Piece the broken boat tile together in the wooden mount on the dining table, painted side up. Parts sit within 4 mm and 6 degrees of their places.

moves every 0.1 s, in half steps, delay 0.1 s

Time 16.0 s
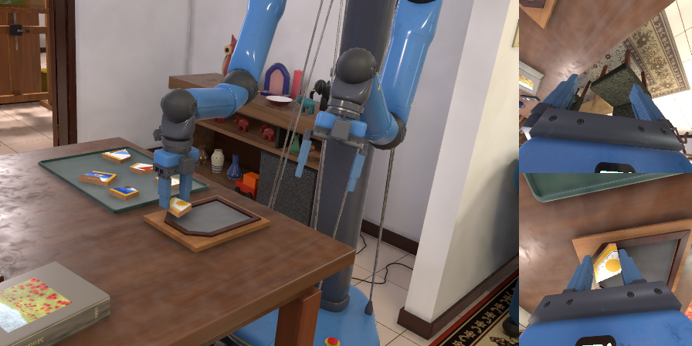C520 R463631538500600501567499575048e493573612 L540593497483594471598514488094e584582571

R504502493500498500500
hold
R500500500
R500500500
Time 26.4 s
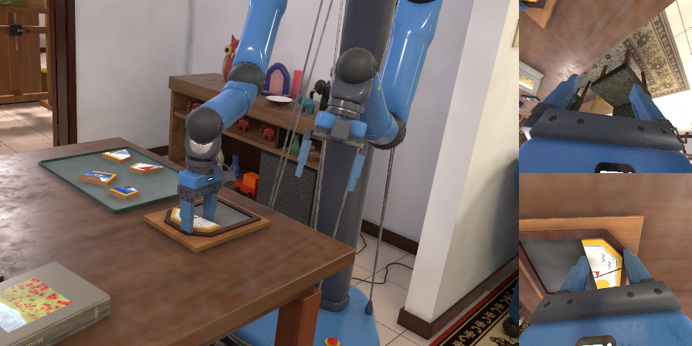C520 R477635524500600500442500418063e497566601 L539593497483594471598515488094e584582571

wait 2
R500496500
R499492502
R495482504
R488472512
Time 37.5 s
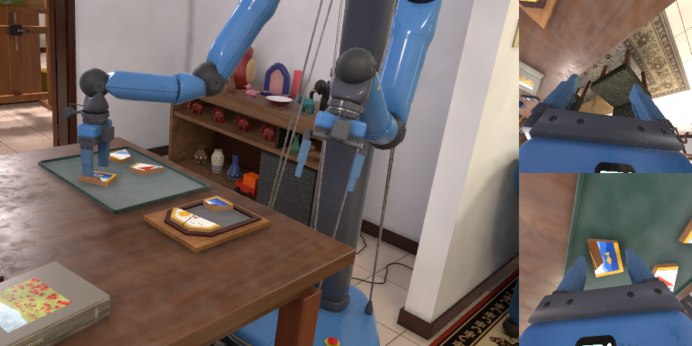C520 R402634590500600500523500597069e470573632 L539593497483594471598515488094e584582571

R500500500502500501500
hold
hold
R502502501
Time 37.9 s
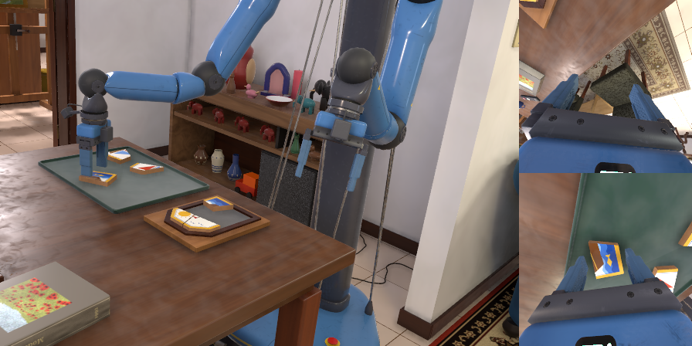C520 R402634590500600500523500597069e470572631 L539593497483594471598515488094e584582571

R502506501
R502514501
R500518500
R500516500
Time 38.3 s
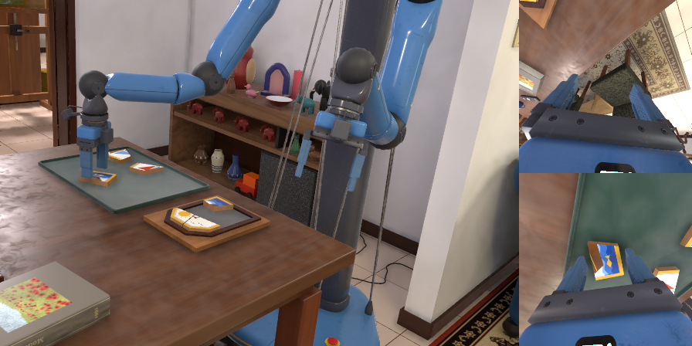C520 R402636590500600500523500597069e470573631 L539593497483594471598515488094e584582571

R500508500
R500502500
R500500500
hold
hold
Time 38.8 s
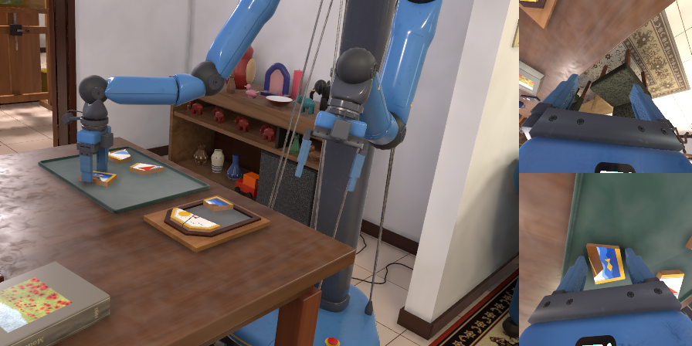C520 R402638590500600500523500597069e470572631 L539593497483594471598515488094e584582571

R500500500500500500475
hold
hold
hold
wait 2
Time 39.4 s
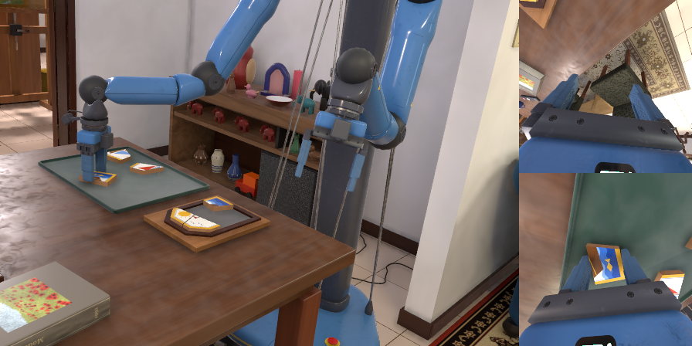C520 R402638590500600500523500597056e470572631 L539593497483594471598515488094e584582571

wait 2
R500494500
R500488500
R502476501
R503466499
R507460497
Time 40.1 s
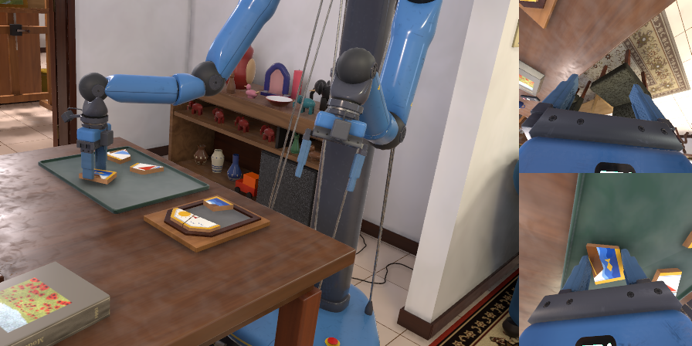C520 R402635590500600500523500597056e470573631 L539593497483594471598514488094e584582571

R515462495500502500500
R537474485500508500500
R563486472501512498500
R590494458501516498500
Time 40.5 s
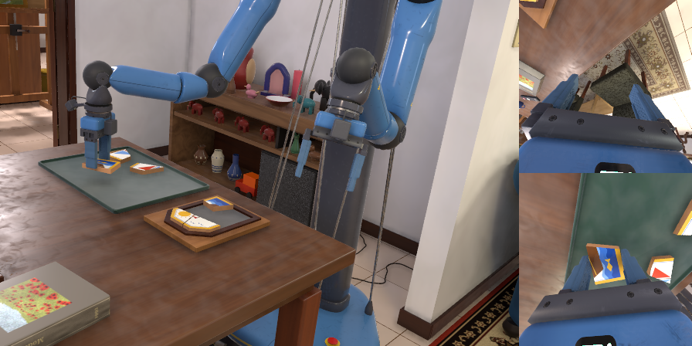C520 R406628588499600500525500597056e473574632 L539593497483594471598514488094e584582571

R610498449498520499500
R621498446498522499500
R623498446500524500500
R622500445501524498500
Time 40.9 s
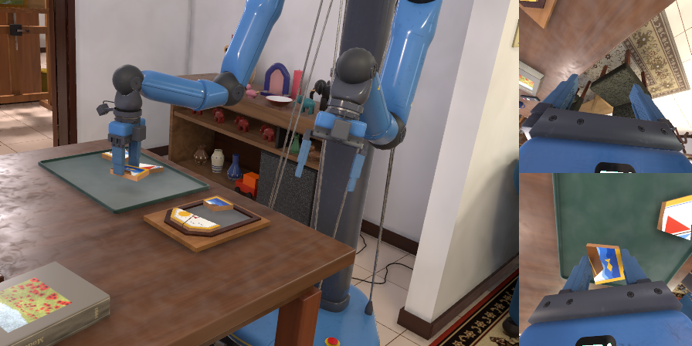C520 R429627577499600500539500592056e486579632 L539593497483594471598514488094e584582571

R622500445499522497500
R623500443498522499500
R624500444498524499500
R623500443499524497500
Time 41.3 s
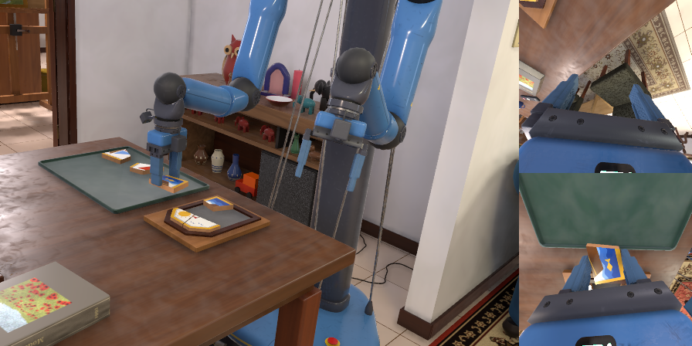C520 R456627565499600500555500584056e497582633 L539593497483594471598514488094e584582571

R622504445499524497500
R612508448500522500500
R600510453500518500500
R574508465499514497500
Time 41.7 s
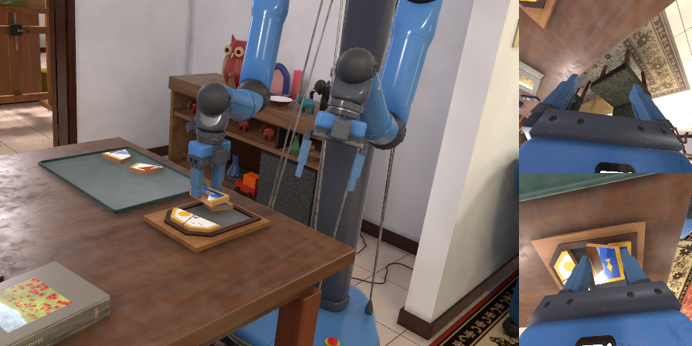C520 R482628553499600500569500572056e503581629 L539593497483594471598514488094e584582571

R546508478499508497500
R522504487498504499500
R508500495
hold
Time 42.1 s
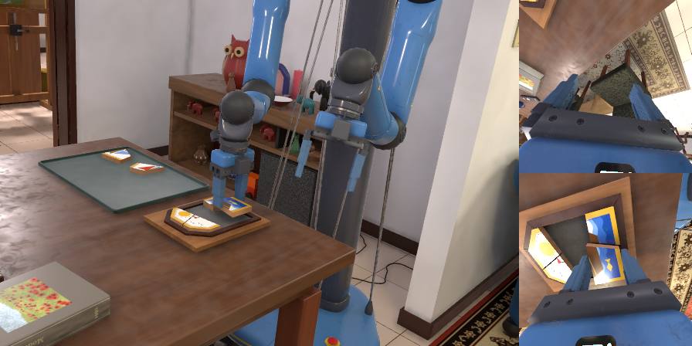C520 R493630547500600500574500567056e506581626 L540593497483594471598515488094e584582571

R500500500
hold
hold
R500508500
R500516500
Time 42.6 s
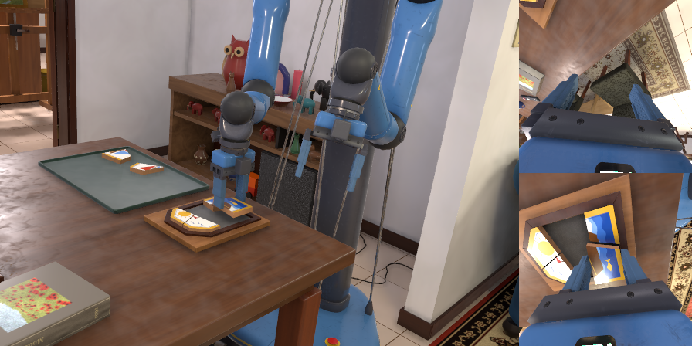C520 R494630547500600500574500567056e506581626 L539593497483594471598515488094e584582571

R500518500
R500514500
R503510502
R505506503
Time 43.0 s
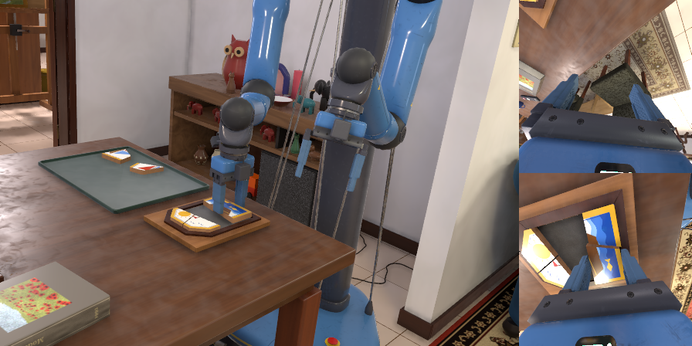C520 R494634547500600500574500567056e506581626 L539593497483594471598515488094e584582571

R505504503
R503502502
hold
hold
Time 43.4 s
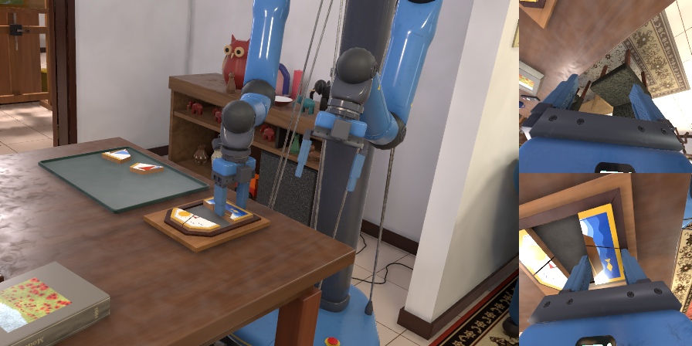C520 R495635547500600500574500567056e506581627 L539593497483594471598515488094e584582571

R500500500500500500510
R500500500500500500506
hold
hold
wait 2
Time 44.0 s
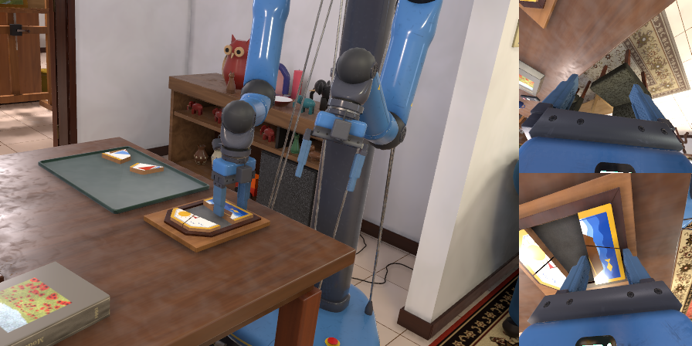C520 R495635547500600500574500567062e506581627 L539593497483594471598515488094e584582571

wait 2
R500496500500500500515
R500492500
R497482505500504500500
R488472512500508500500
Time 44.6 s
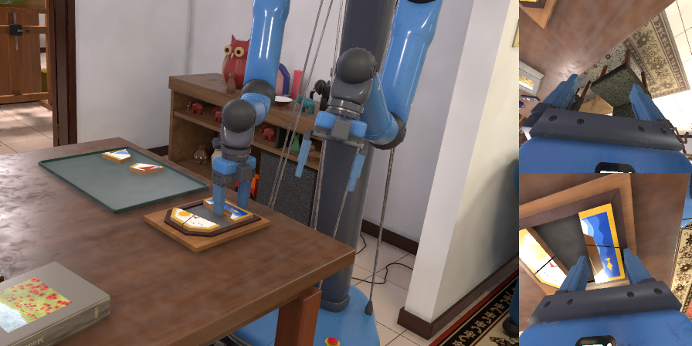C520 R494634548500600500574500567071e506581627 L539593497483594471598515488094e584582571

R470468531500516500500
R449470551500528500500
R426480573500542500500
R410490588501552498500
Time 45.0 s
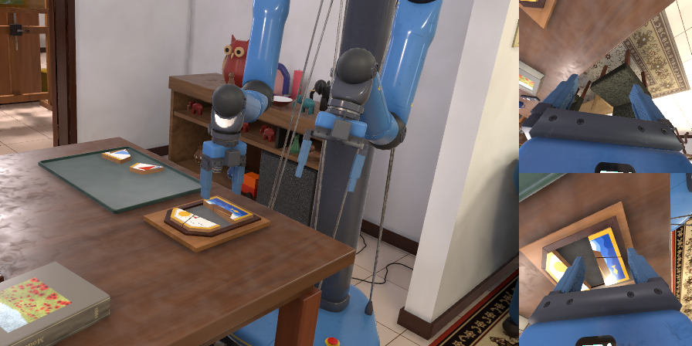C520 R486627556500600499585501553077e505582631 L540593497482594471598515488094e584582571

R401498595501554498500
R400500597502556501500
R399500598502558501500
R399502598502558501500
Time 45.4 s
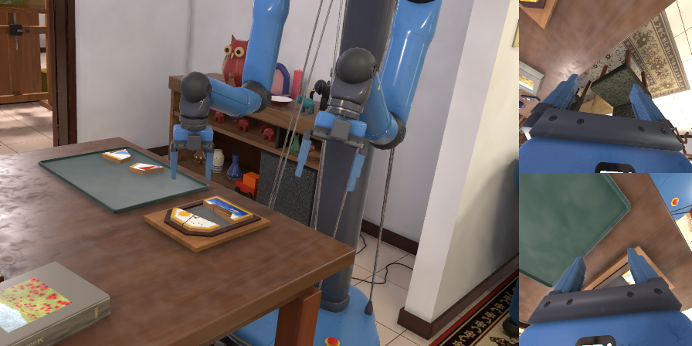C520 R464627577501600499599499513077e504585644 L539593497482594471598515488094e584582571

R398506597502556501500
R398512597502556501500
R401518595503556502500
R408524587503552502500
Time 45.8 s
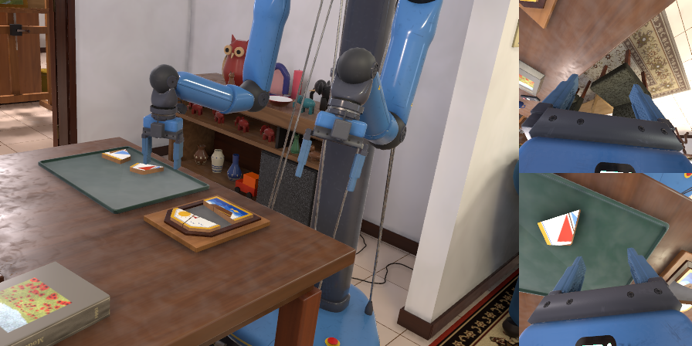C520 R443628599501600499595499470077e503585649 L540593497482594471598515488094e584582571

R427524568501540503500
R450520549501528503500
R472514528502516501500
R487506511
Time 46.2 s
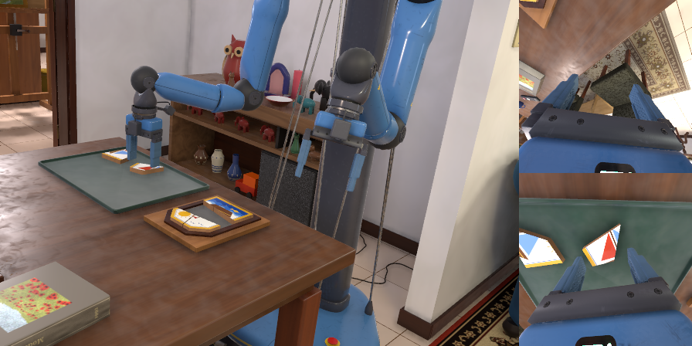C520 R429633613501600499584499445077e499585650 L539593497483594471598515488094e584582571

hold
hold
hold
R500504500
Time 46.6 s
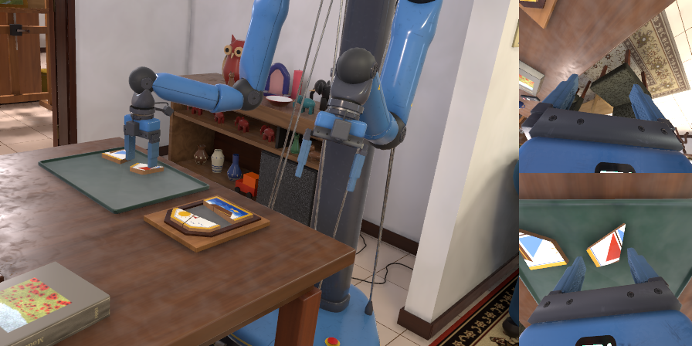C520 R428634613500600500583500444077e498585650 L539593497483594471598515488094e584582571

R500508500
R500514500
R500518500
R500514500
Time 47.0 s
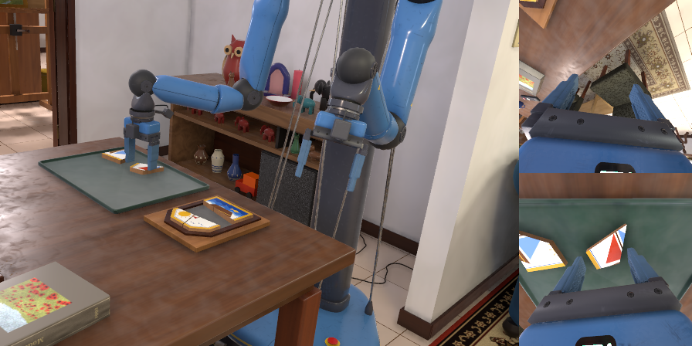C520 R428636613500600500583500444077e499585650 L539593497483594471598515488094e584582571

R500508500
hold
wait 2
R500500500500500500475
hold
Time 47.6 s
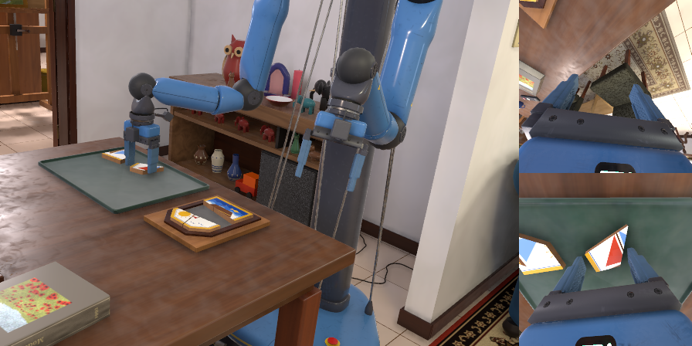C520 R428638613500600500583500444077e499585650 L539593497483594471598515488094e584582571

hold
hold
hold
hold
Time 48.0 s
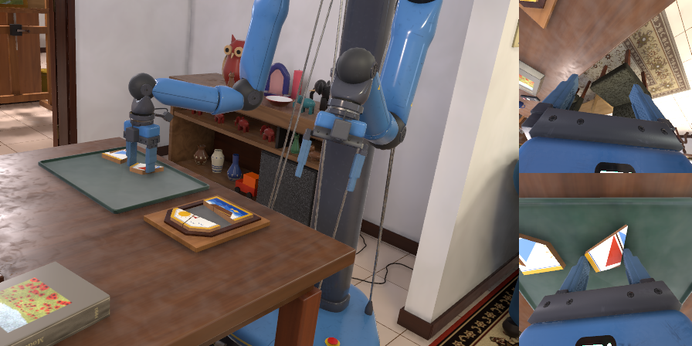C520 R428638613500600500583500445062e499585650 L539593497483594471598515488094e584582571

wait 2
R500496500
R500490500
R500476500
R501464498
R505460496500496500500
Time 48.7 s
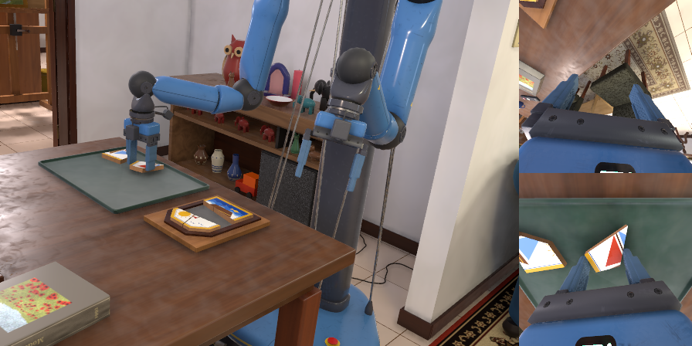C520 R428635613500600500583500444062e499585650 L539593497483594471598515488094e584582571

R512462488500488500500
R526474469500470500500
R541486447500448500500
R561494425500424500500
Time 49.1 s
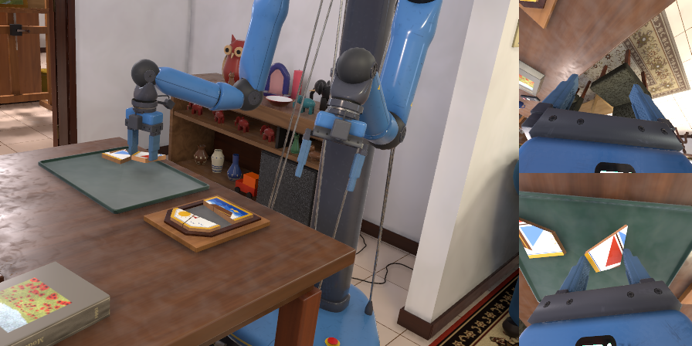C520 R431628610500600500589500455062e499585649 L539593497483594471598515488094e584582571

R574498407500408500500
R581498399500400500500
R582498398498398499500
R582500398499396497500
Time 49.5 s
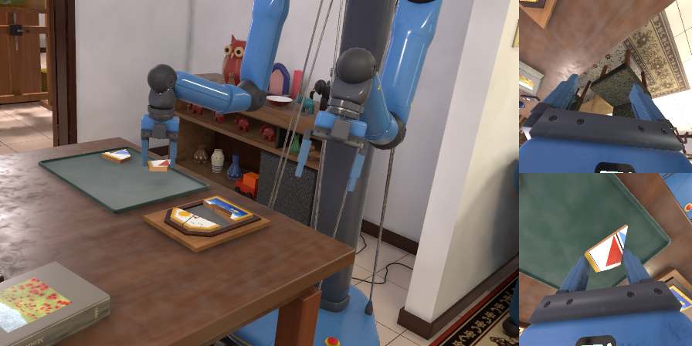C520 R446627590499600501598501520062e501585646 L539593497483594471598514488094e584582571

R583500396499396497500
R581498395498396499500
R581500395498396499500
R583502396498396499500
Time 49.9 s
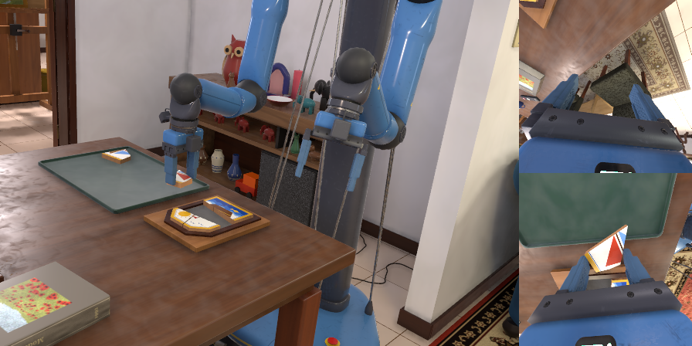C520 R464627567500600500554500584062e500583637 L539593497483594471598514488094e584582571

R583502396498398499500
R576506403498406499500
R567508414498416499500
R549508438498438499500
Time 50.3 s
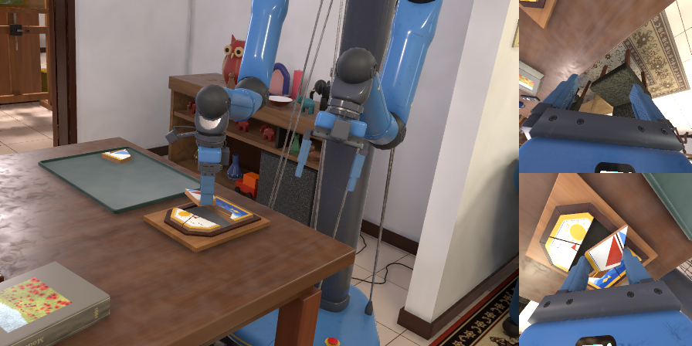C520 R481628545500600500480500598062e502579621 L539593497483594471598514488094e584582571

R531506460498460499500
R514504480498480499500
R503502495
R498500499
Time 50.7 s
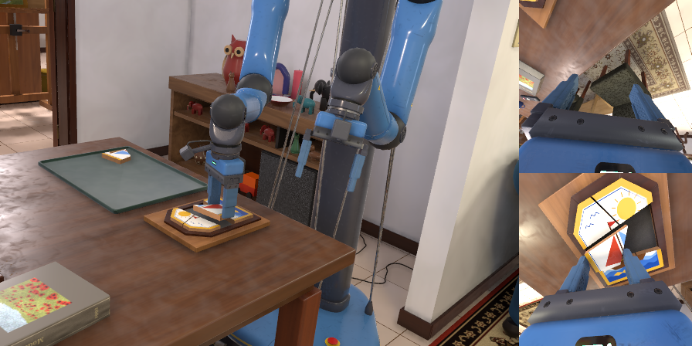C520 R489630535500600500449500586062e503575613 L540593497483594471598515488094e584582571

hold
hold
hold
R500508500
R500516500
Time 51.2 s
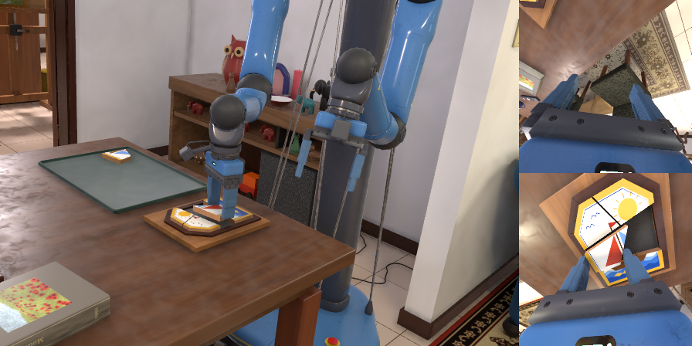C520 R489630535500600500449500586062e503575613 L539593497483594471598515488094e584582571

R502518501
R502516501
R503512499
R505506496
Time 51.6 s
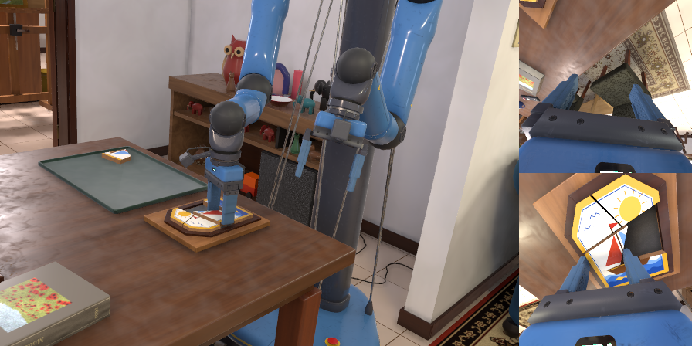C520 R489634535500600500449500586062e503575613 L539593497483594471598515488094e584582571

R503502495
R502502497
hold
hold
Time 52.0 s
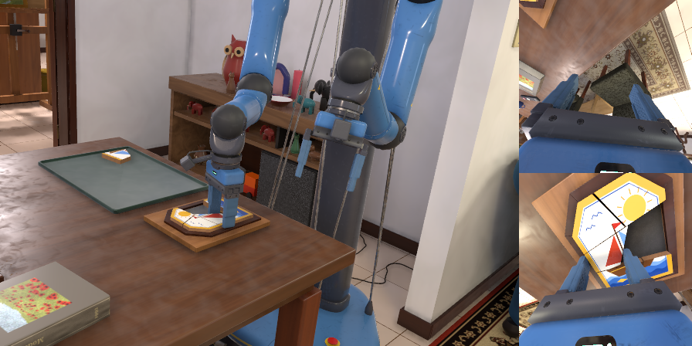C520 R490635534500600500449500586062e503575613 L539593497483594471598515488094e584582571

R502500501500498500510
R502500501500498500506
R500500500500500500500
hold
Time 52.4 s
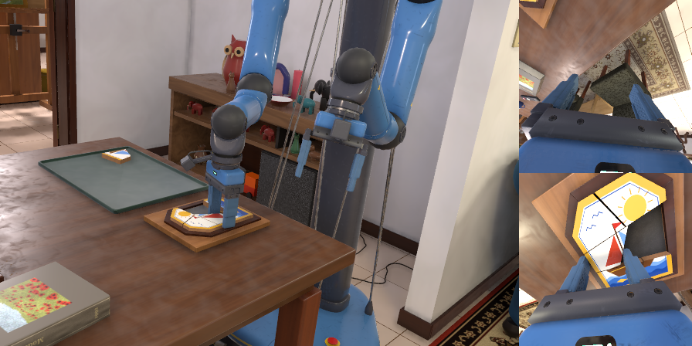C520 R490635534500600500448500585062e503575613 L539593497483594471598515488094e584582571

hold
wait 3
R502496501500500500507
R501492503
R497482505500504500500
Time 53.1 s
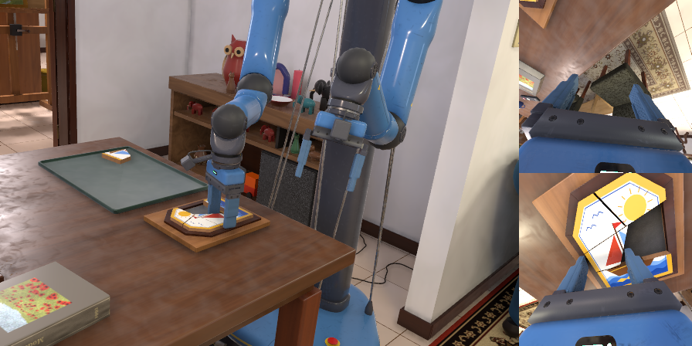C520 R490635534500600500448500586068e503575613 L539593497483594471598515488094e584582571

R490474513500510500500
R474468531500524500500
R457470553500538500500
R440480576500556500500
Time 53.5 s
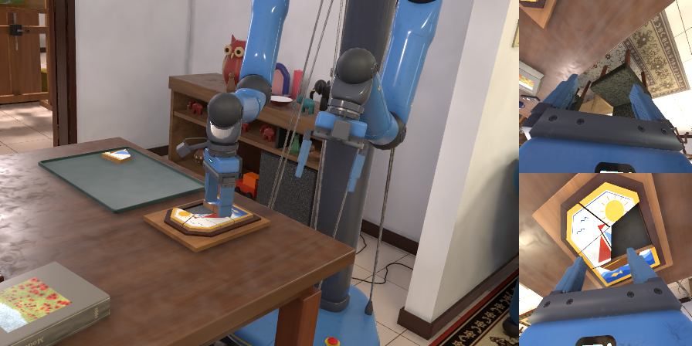C520 R486629539500600500460500592075e503576616 L540593497482594471598515488094e584582571

R427490594500568500500
R421496602502574501500
R419500605503578499500
R419502605501578498500
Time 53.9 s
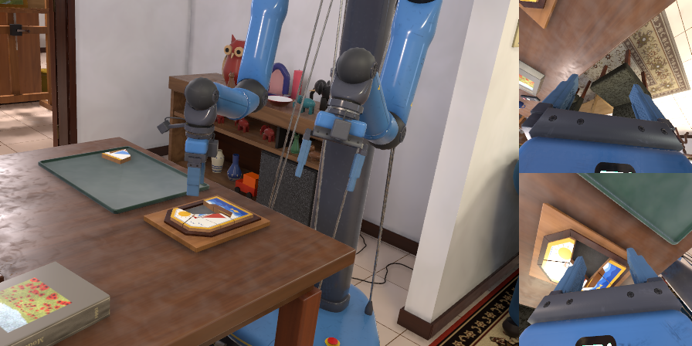C520 R470626560500600499512501599075e501582631 L539593497482594471598515488094e584582571

R417502604502578501500
R417500604502578501500
R417500604502578501500
R416502606502578501500
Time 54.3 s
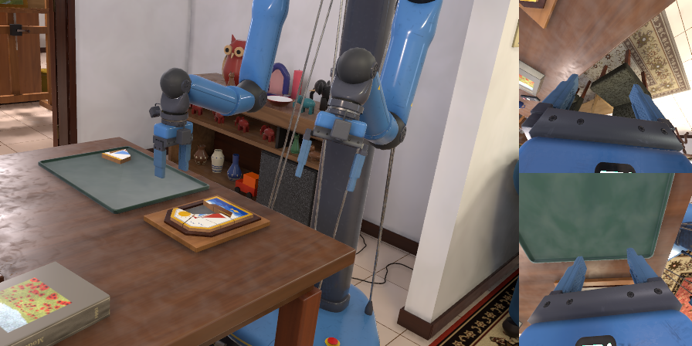C520 R452627583501600499566500576075e501584643 L539593497482594471598515488094e584582571

R416502606502578501500
R417500604502578501500
R417502604502578501500
R416506606502578501500
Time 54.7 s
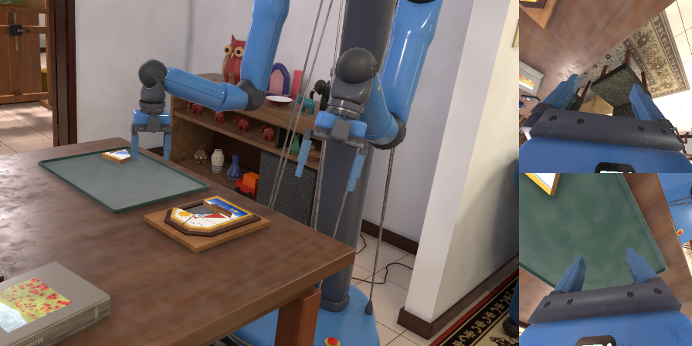C520 R434627606500600499597500525075e500585649 L539593497482594471598515488094e584582571

R416510606502578501500
R419518601502574501500
R426524593502570501500
R442524575502556501500
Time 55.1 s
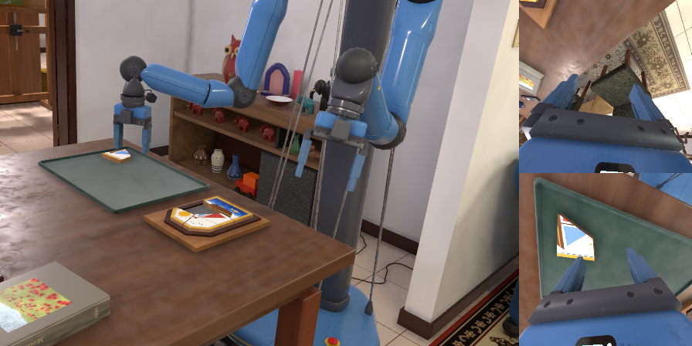C520 R417630629500600499595499468075e494584650 L539593497482594471598515488094e584582571

R458520554502538501500
R475512530502522501500
R488506512
R498502503502502501500
